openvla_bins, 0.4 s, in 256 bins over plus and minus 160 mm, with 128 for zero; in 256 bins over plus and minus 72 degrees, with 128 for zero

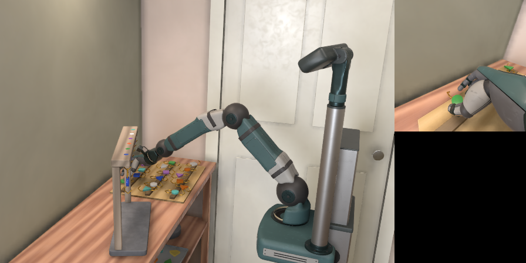R -315 192 1893, -62 78 -2, -37 -27 89, 24, tips 15 20 124, 15 74 126, 6 43 74. Base. Camera 798, 3 -95 -30

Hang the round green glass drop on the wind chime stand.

126 141 134 128 128 128 44 128 131 128 128 124 128 128 128 128 128 128 128
